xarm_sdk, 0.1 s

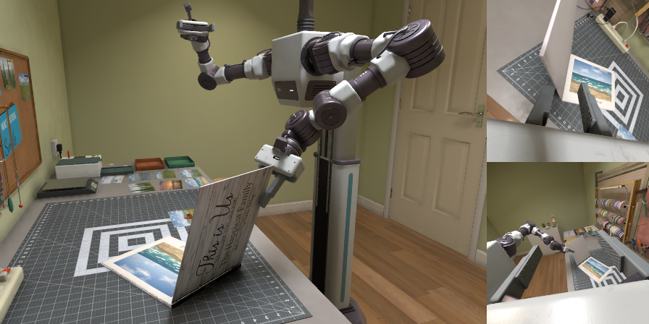R 439 -94 662, 7 100 -7, 100 -7 4, 104. L 445 492 193, 68 24 -69, 49 -85 20, 38. Camera 718 1201 455, -32 -92 -22, -94 33 0
right.set_servo_cartesian([438.7, -93.9, 662.0, 148.2, -85.2, 117.9])
right.set_gripper_position(850)
left.set_servo_cartesian([445.2, 492.3, 193.4, 164.0, -44.1, 41.4])
left.set_gripper_position(309)

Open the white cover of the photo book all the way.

right.set_servo_cartesian([438.6, -94.0, 662.0, 147.4, -85.2, 118.7])
left.set_servo_cartesian([439.7, 510.7, 185.1, 155.2, -42.9, 55.0])
